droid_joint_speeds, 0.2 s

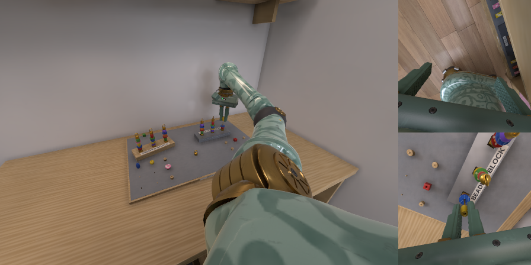R joints -41 73 84 63 122 -143 -72, 216 -770 950, 0 -1 -100, 98 -17 1, 12. L joints 9 -1 -16 98 37 -116 55, 384 147 582, 0 0 -100, 0 -100 0, 110. Torso joints 231. Base. Head -74 32. Camera 139 -86 1287, 24 -82 -53, -96 -28 0

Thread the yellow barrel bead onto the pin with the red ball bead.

[0.13, -0.09, -0.28, 0.04, -0.22, 0.33, -0.23, 1.00, 0.00, 0.00, 0.00, 0.00, 0.00, 0.00, 0.00, 0.00, 0.000, 0.000, 0.000, 0.00, 0.00, 0.00]
